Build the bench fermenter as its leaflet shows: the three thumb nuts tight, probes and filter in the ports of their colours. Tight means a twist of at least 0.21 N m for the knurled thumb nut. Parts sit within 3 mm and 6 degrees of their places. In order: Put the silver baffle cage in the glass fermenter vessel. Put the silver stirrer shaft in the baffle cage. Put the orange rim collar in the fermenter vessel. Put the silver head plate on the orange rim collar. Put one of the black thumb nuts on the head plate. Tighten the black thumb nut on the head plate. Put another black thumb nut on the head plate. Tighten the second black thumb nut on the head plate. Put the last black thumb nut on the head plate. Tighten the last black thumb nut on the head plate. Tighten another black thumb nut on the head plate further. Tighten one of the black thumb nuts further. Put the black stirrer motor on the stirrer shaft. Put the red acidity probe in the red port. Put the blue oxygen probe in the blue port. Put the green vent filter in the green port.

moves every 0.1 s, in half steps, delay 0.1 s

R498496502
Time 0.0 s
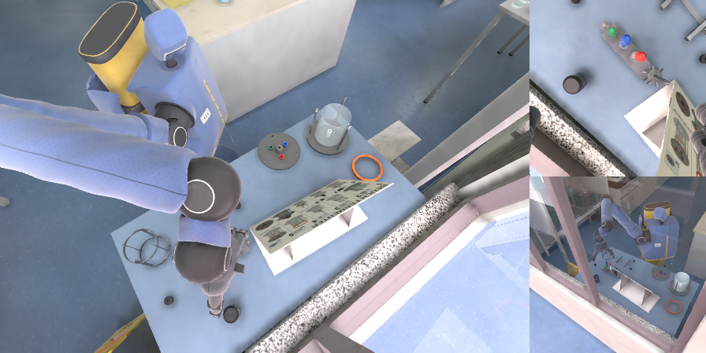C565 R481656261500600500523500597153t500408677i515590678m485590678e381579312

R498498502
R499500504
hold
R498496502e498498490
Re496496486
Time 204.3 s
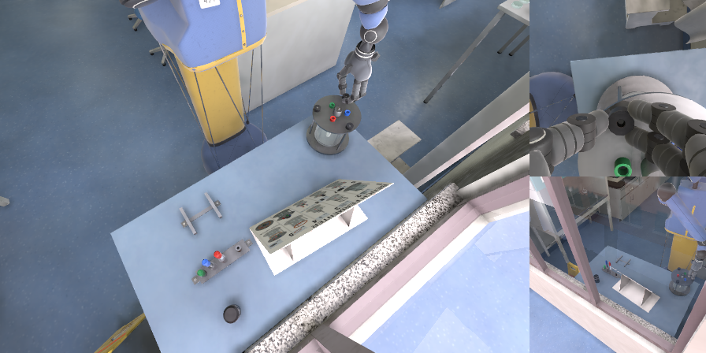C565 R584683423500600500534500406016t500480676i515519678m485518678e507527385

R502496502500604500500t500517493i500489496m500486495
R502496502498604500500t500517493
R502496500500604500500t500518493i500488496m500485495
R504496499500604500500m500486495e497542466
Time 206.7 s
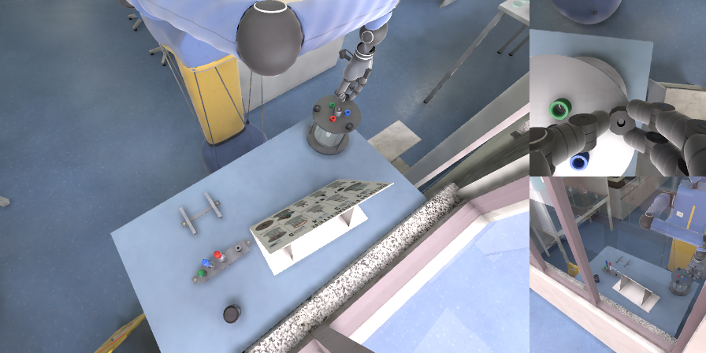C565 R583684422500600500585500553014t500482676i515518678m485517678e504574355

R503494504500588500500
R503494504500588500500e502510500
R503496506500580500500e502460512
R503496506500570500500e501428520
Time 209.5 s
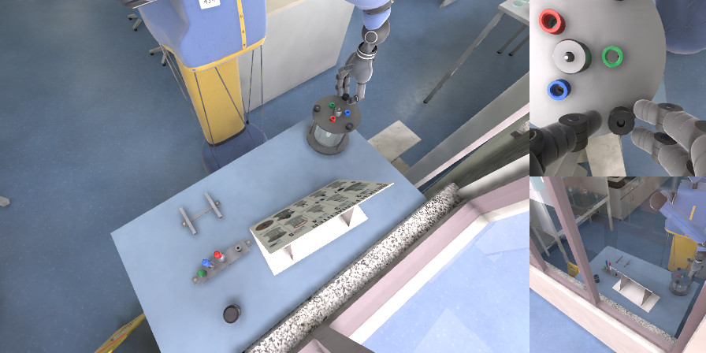C565 R585683422499600500456500590031t500473676i515525678m485525678e507537375

R498500502500398500500
R501498504500398500500
R501498506500398500500e506466542
R499498504500400498500
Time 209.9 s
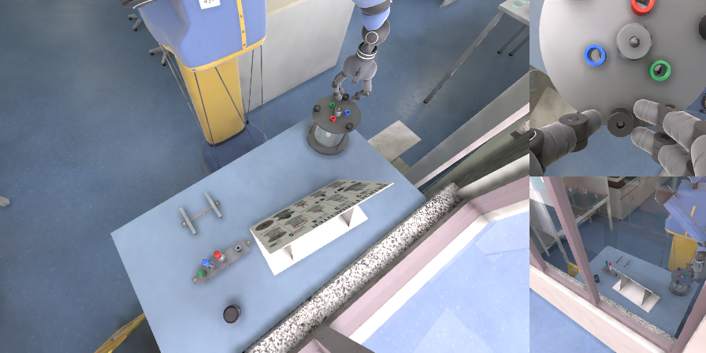C565 R585683422499600500406500534031t500473676i515525678m485525678e508529383

R498496502502406498500e504468540
R499496504502412500500
R499498504500416500500e503496510
R496498503500418500500e499504496
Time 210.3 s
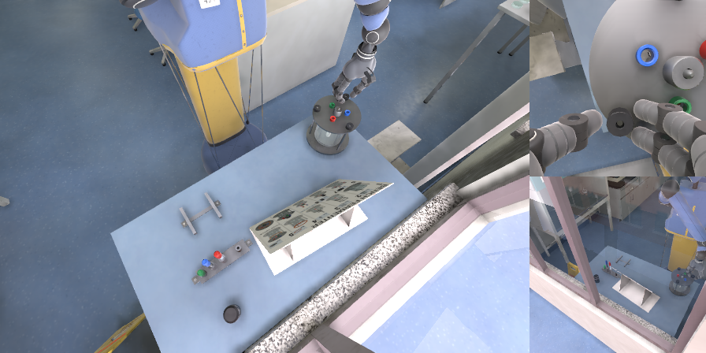C565 R585683423500600500407500464031t500473676i515526678m485525678e509521394

R496498503502418500500e498508486
R496498503502418498500
R496498503500416498500e501504496
R496496503500416500500e502504498
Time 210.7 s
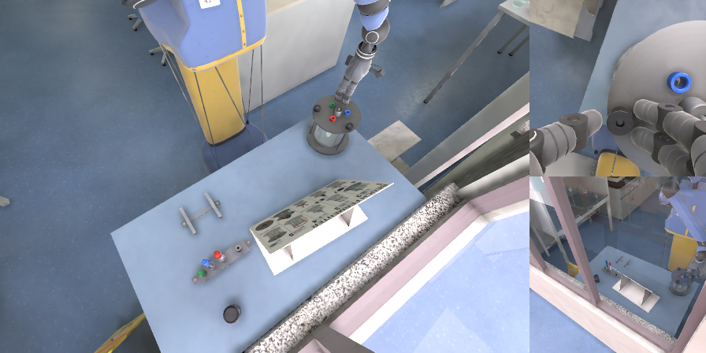C565 R585683423500600500445500417031t500473676i515526678m485525678e509521393

R497498505500418500500e500510490
R498498502500418500500e502504498
R496498501500416500500e500502498
R496498501500416498500e500502498
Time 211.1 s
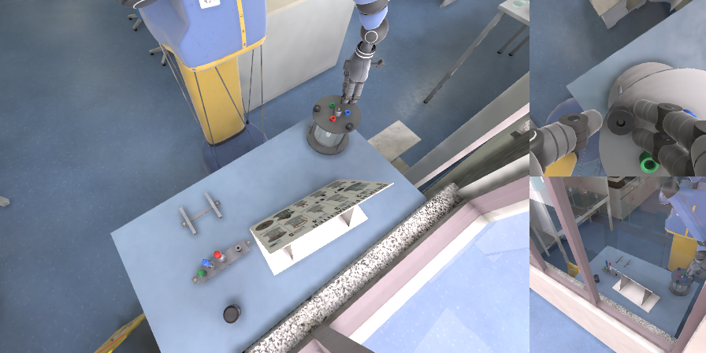C565 R584683423500600500504500400031t500473676i515526678m485525678e509521393

R496498501500416498500e501498504
R498498500500422500500e500510486
R498498502500428500500e497524466
R498498500500450500500
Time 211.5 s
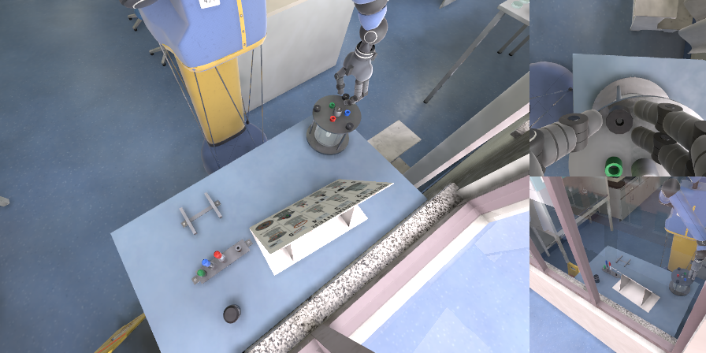C565 R584683423500600500561500421031t500473676i515526678m485525678e508521392

R498496500500478500500
hold
hold
Rm500499500
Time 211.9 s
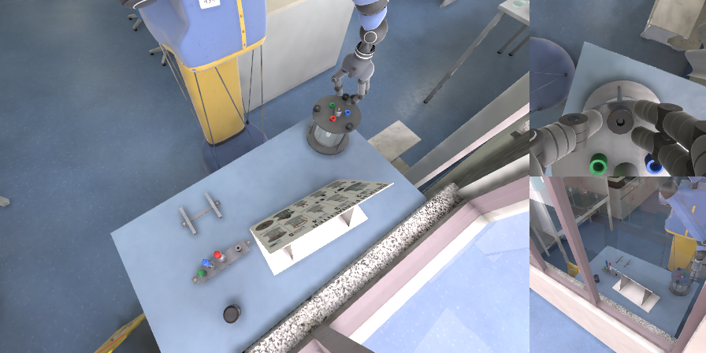C565 R584683423500600500577500437031t500473676i515526678m485525678e508522390

R500500502t500504500i500496500m500495500
R500500502500502500500
R500498502500504500500t500504500i500496500m500495500
R498498502500508500500t500504500i500496500m500495500
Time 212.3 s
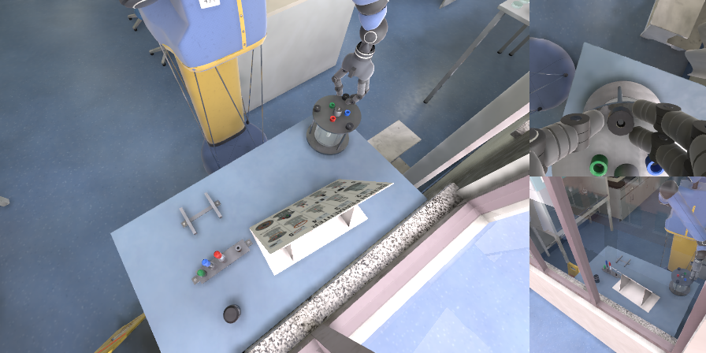C565 R584683423500600500577500436025t500475676i515523678m485522678e508523390

R498498502500516500500t500504500i500496500m500495500
R501498504500530500500t500504500i500501500m500495500
R501498504500562500500t500502499i500498499m500497499
R501498504500590500500t500509496i500492497m500492496
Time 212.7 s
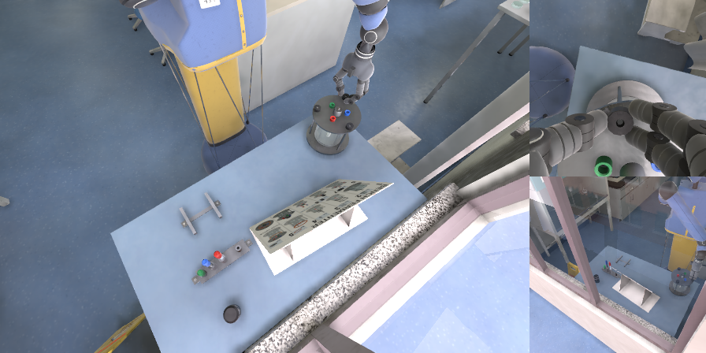C565 R584683423500600500568500427019t500479677i515521678m485519679e508524388

R503498504500604500500t500516493i500486495m500487494
R503498504498606502500t500518493i500486495m500485494
R503496504498606502500t500517493
R504496501500604500500m500485495
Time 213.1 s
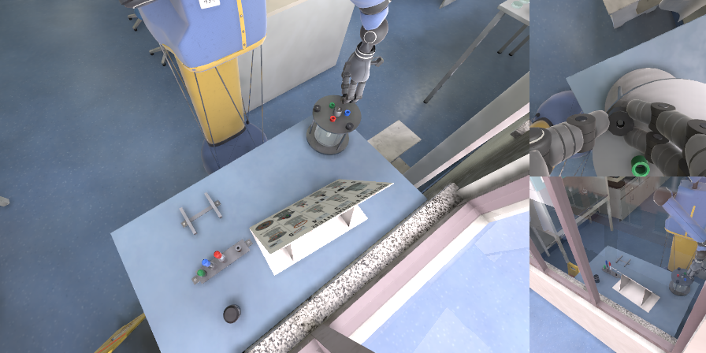C565 R584683423500600500502500400015t500480676i515518677m485518678e507533379

R504496501500604500500
R502496500498602500500m500485494
R502496500498602500500e500540474
R504496501500602500500
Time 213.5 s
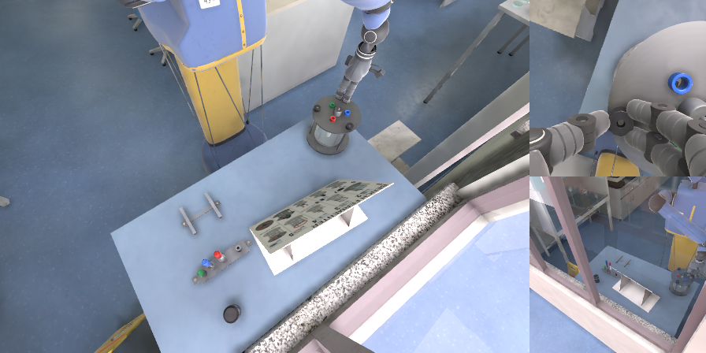C565 R585684423500600500425500434015t500481676i515518677m485517678e506545370

R502496500500600500500
R502496500500600500500
R502496500498602500500e499538480
R502494500500600500500
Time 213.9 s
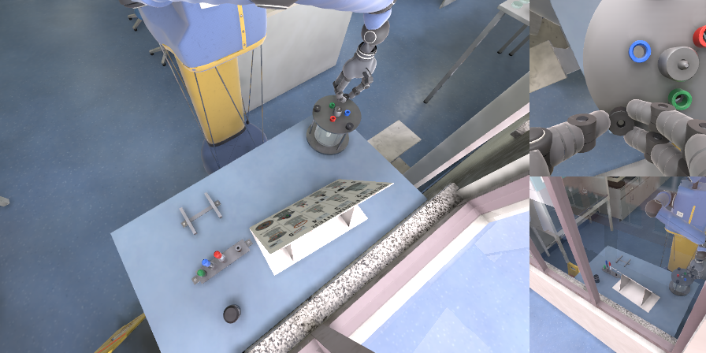C565 R585684423500600500400500494015t500481675i515518677m485518678e506552365

R500494500500600500500
R500494500500600502500e499538482
R500496500500602502500
R500494502498602500500
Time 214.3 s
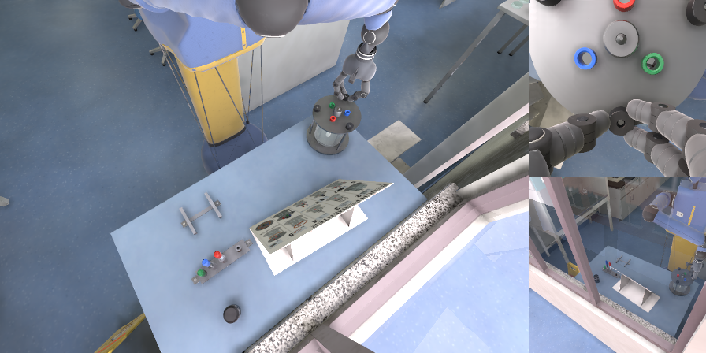C565 R585684422499600501429499571015t500481675i515518677m485518678e505562359

R500494502498598500500e498534486
R500494502500596500500
R500494502500596500500
R501494504500596500500e498530490
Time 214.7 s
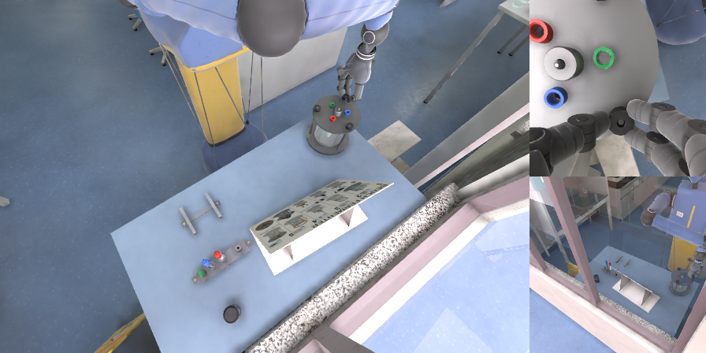C565 R584684422500600500486500599015t500481675i515518677m485518678e505568357

R501494504500596500500
R501494504500592500500
R501494504500588500500e502510500
R501494504500588500500e503482508
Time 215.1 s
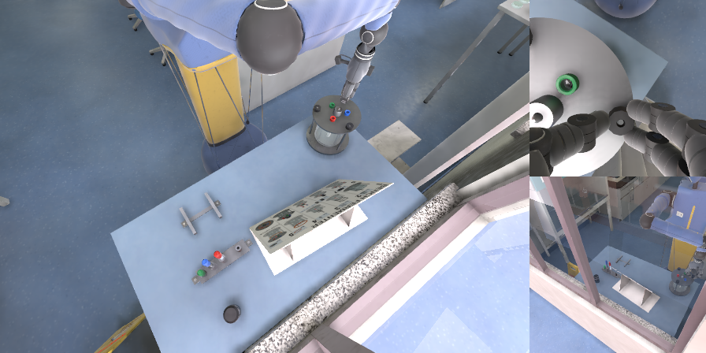C565 R584684422500600500554500584015t500481675i515518677m485517678e504575355

R503494506500592500500
R503494506500594500500e499514496
R503494504500592500500e503490506
R503494504500588500500e501480506
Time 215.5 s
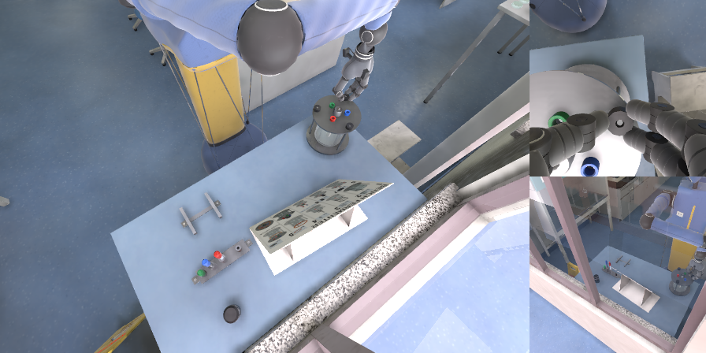C565 R583684422500600500595500532015t500480676i515518677m485517678e505575355

R503494506500584500500e501486504
R503494506500576500500e500462510
R503496504500558500500e500446516
R501494504500530500500e500462512
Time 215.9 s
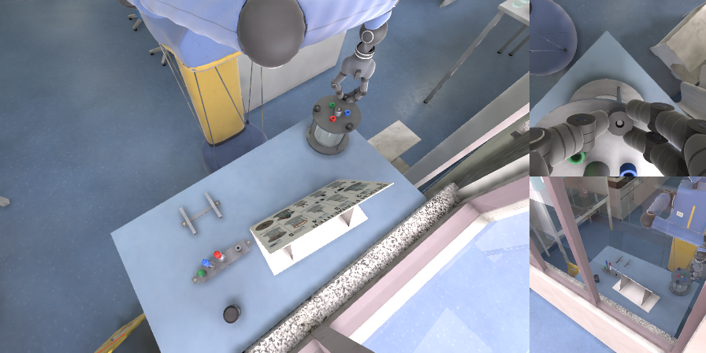C565 R583684423499600500595500470015t500480676i515517677m485517678e505569357

R501494504
hold
hold
R501494504500496498500t500511496i500494498m500492497
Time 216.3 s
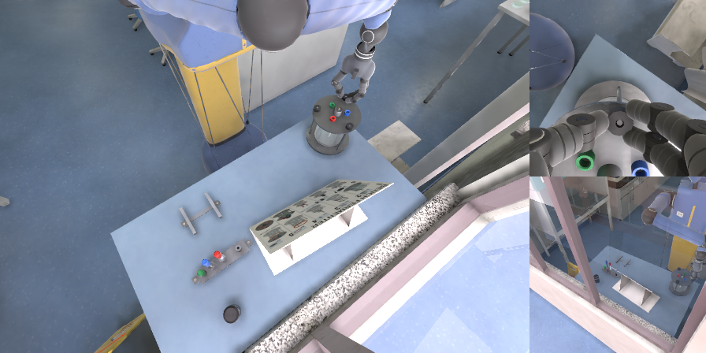C565 R583684423499600500591501457015t500480676i515517677m485517678e505565359

R501494504500494500500t500502500i500499500m500499500
R501494504500494500500t500499500i500501500m500501500
R501496504500488500500t500498500i500502500m500502500
R500498502500466500500t500497499i500503499m500503499
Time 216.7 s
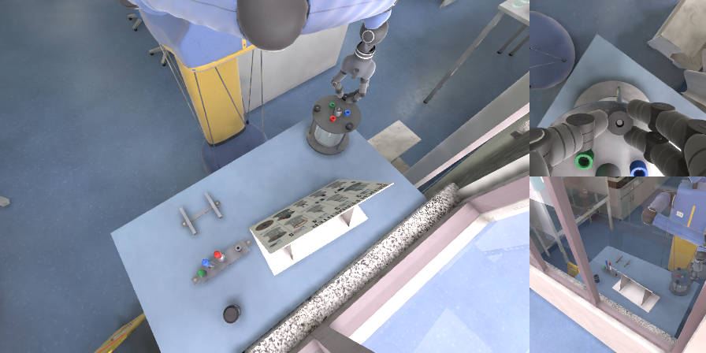C565 R584684423500600500592500461018t500478677i515519677m485518678e505564359

R500498502500442500500t500497499i500504499m500504499e499478506
R498498500500422498500t500497500i500503500
R498498500500408498500i500503500m500504500e498468510
R500498498500404500500i500502501m500504501
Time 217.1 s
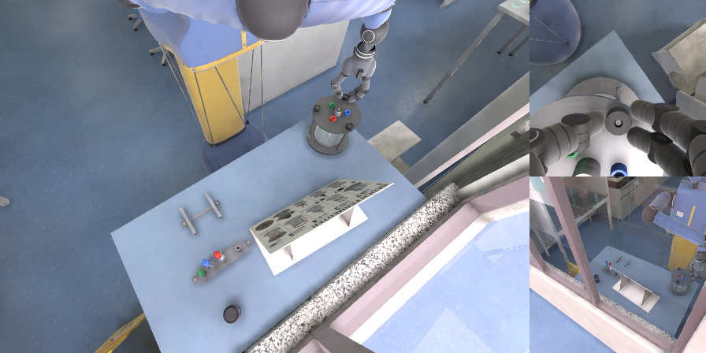C565 R584684423500600500600500498024t500475676i515522677m485522677e505560360

R502496498500402500500i500503501e501462518
R500498500500402500500
R500498500500402500500t500499500e501464520
R500498502500402500500
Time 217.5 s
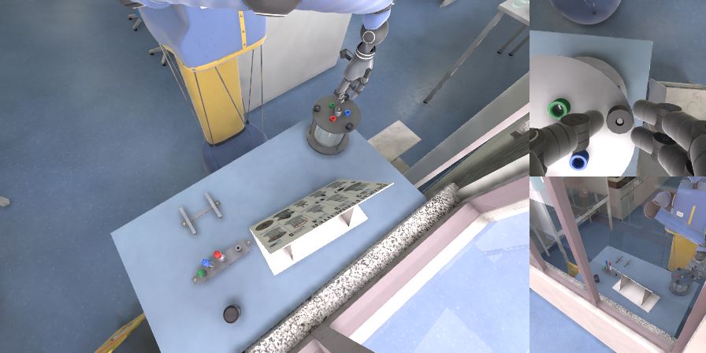C565 R584684422500600500576500565028t500474676i515525678m485525678e505552364

R502498502500400500500e504462526
R502498502500400498500
R502498502500398498500e502460528
R500498502500398500500
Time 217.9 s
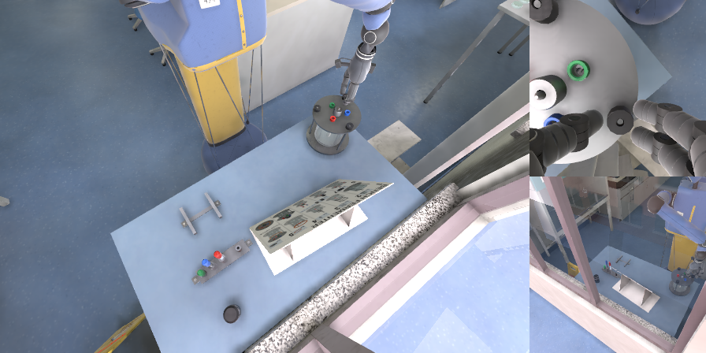C565 R584684422500600500511500599030t500473676i515525678m485525678e506543370

R501496504500398500500e505462534
R501498504502398500500
R500498502500398500500e506462538
R500498502500398500500
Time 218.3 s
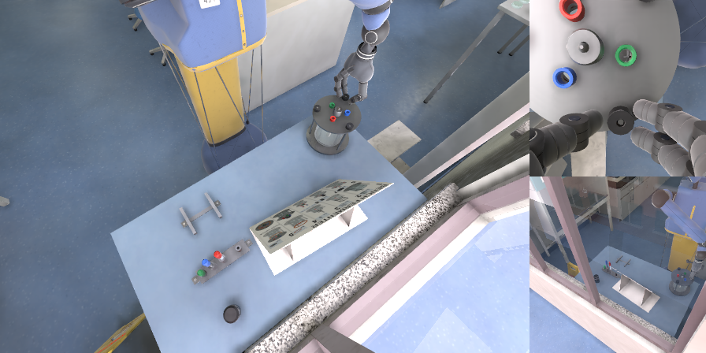C565 R585683422500600500439500579030t500473676i515525678m485525678e507534377

R501498504500396498500e505462544
R499498504502396498500
R499498504502396500500e505466546
R499498504500404500500
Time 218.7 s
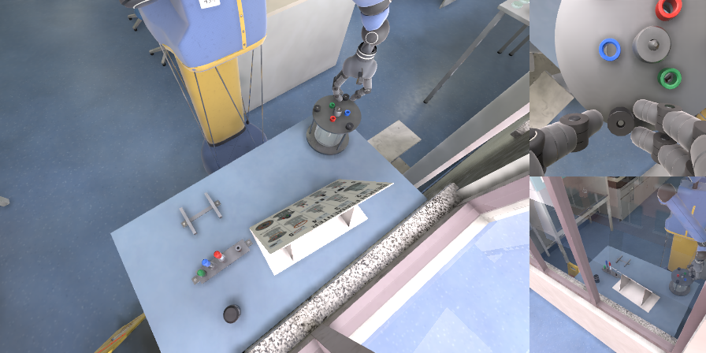C565 R585684423500600500400500504030t500473676i515525678m485525678e509524390

R499498504500414500500e504492514
R498496502502418500500e499500496
R498498500502418500500e498510486
R496498503500416498500
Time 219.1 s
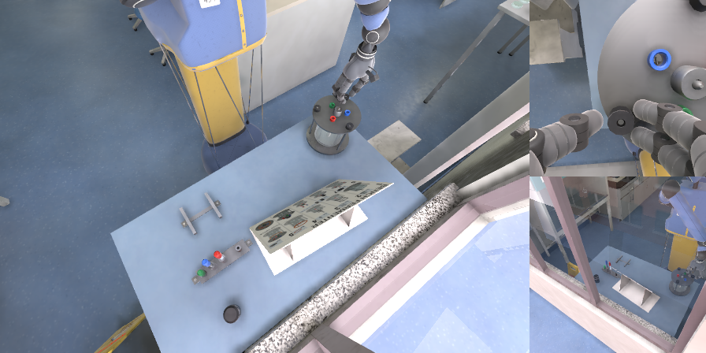C565 R585683423499600500414499449030t500473676i515525678m485525678e509522393

R497498505500416498500e500502498
R497496505500416500500e501502494
R497498505500418500500e500510486
R498498502500418500500e499504494
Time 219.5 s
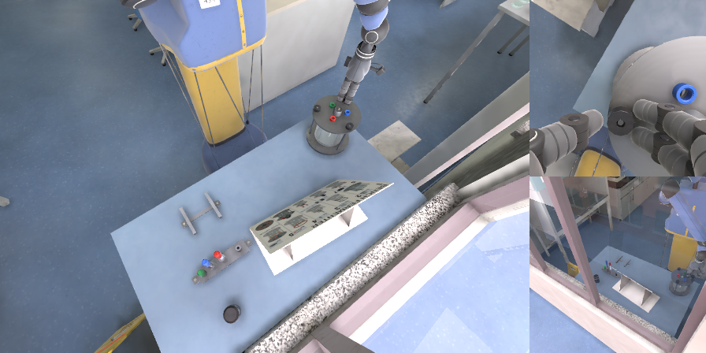C565 R585683423500600500468500405030t500473676i515525678m485525678e509522392

R496498501500416500500e500500500
R496496501500416500500e500500498
R496498503502418500500
R496500503502418500500e501496508
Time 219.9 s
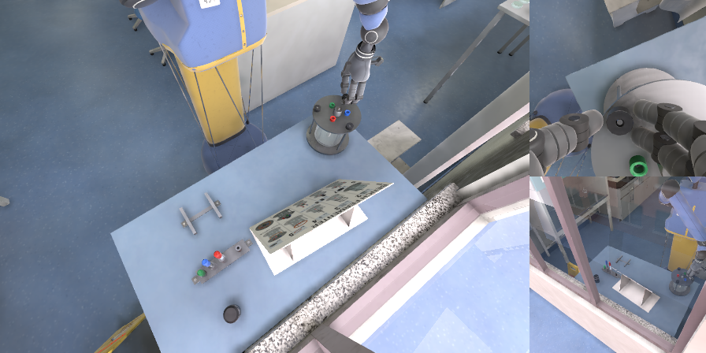C565 R584683423500600499522500402030t500473676i515525678m485525678e509522393

R498498500500422500500e498508490
R498498500500430498500e498520472
R498498500500452500500
R498498500500480500500
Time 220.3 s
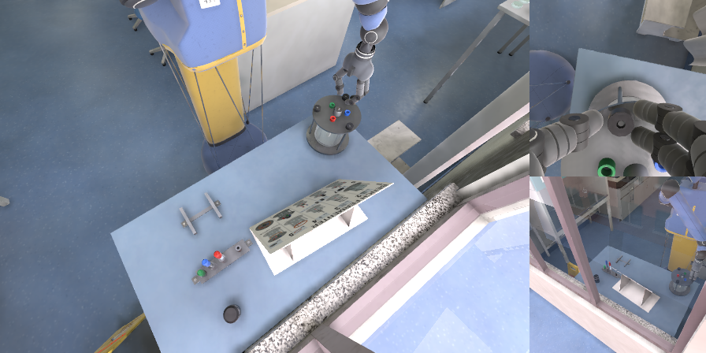C565 R584683423500600500572500430030t500473676i515525678m485525678e508522391

hold
hold
hold
Rt500501500i500499500m500498500
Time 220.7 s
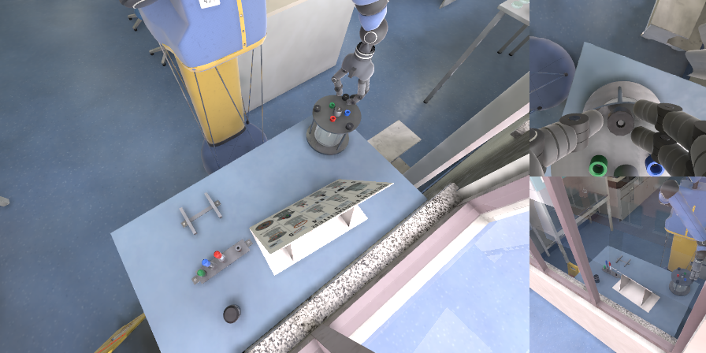C565 R584683423500600500577500437030t500473676i515525678m485525678e508522392

R498498500500502500500t500504500i500496500m500495500
R498496502500504500500
R498496502500508500500t500504500i500496500m500495500
R498498502500516500500t500504500i500496500m500495500
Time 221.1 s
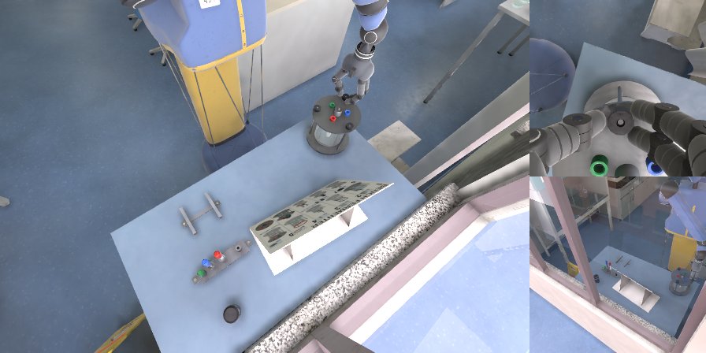C565 R584683423500600500576500435023t500477676i515522678m485521678e508522391

R501498504500532500500t500504500i500496500m500495500
R501498504498562500500t500502500i500498500m500497499
R501498504498590500500t500509497i500494498m500492497
R502498502500602500500t500515493i500489495m500487494
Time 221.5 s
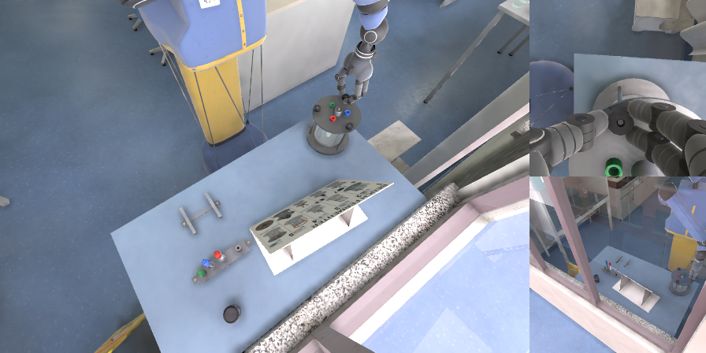C565 R584683423500600500540500409017t500480676i515519678m485519678e508527385

R502498502500604500500t500517492i500487495m500486494
R502496502500604500500t500518492i500487495m500485494
R502496502498606500500t500517493
R502496502498604500500m500486495
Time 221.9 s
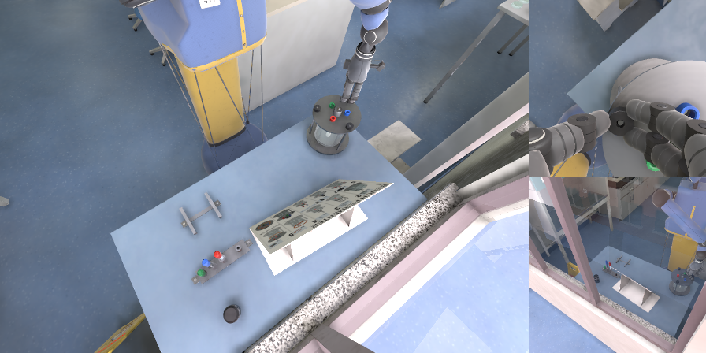C565 R584684423500600500474500404014t500481676i515517677m485517677e507534377

R502496502500602500500
R502496500500602500500e497542470
R502494500500600502500
R502496500500600502500
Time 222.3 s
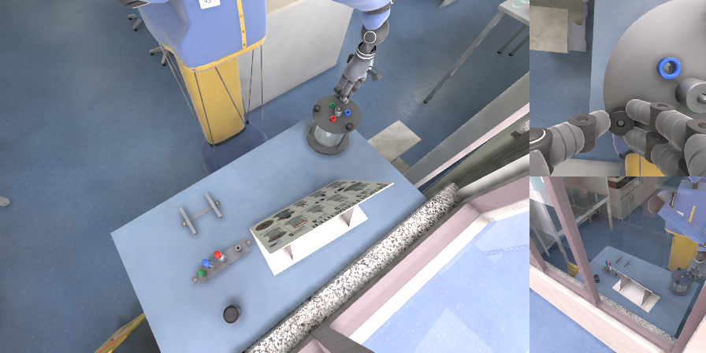C565 R585684423500600500414500449014t500481676i515518677m485517678e506544370

R502496500498600500500
R500494500498600500500e499538478
R500496500500602500500
R500494500500602500500
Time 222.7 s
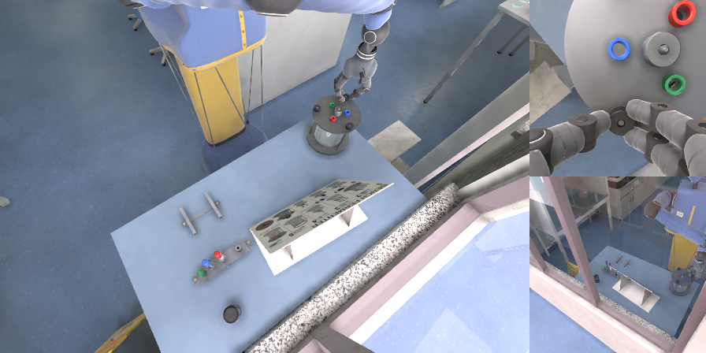C565 R585684422500600500402500522014t500482675i515518677m485518678e506553364

R500494500500600500500e500536484
R500496500500600502500
R500494502500600502500
R498494502498600500500
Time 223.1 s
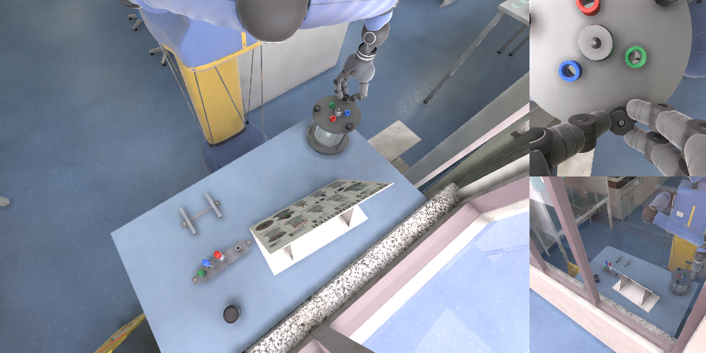C565 R585684422499600501444499583014t500482675i515518677m485518678e505561360

R498494502498598500500e498530488
R500494502500596500500
R501494504500596500500
R501494504500596500500e501528494
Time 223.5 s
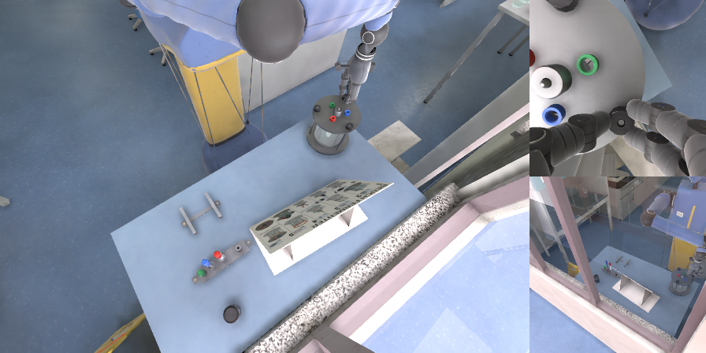C565 R584684422500600500522500598014t500482676i515518677m485517678e504571356

R501494504500592500500
R501494504500588500500
R501494504500586502500e500492502
R503494504500586502500e503480508
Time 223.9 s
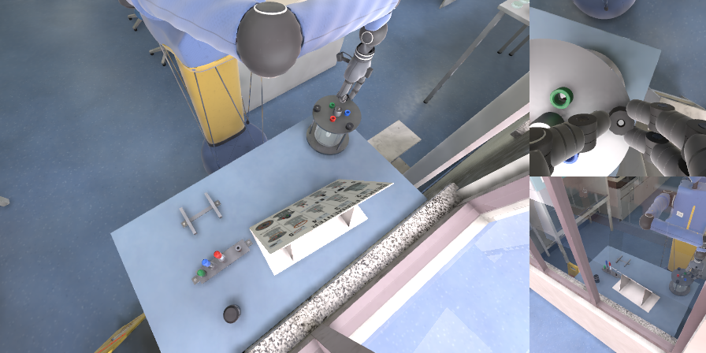C565 R583684422500600500572500569014t500481676i515518677m485517678e504575355

R503494506498586500500
R503494506500584500500
R503494504500586500500e500494502
R503494504500584500500e499470506
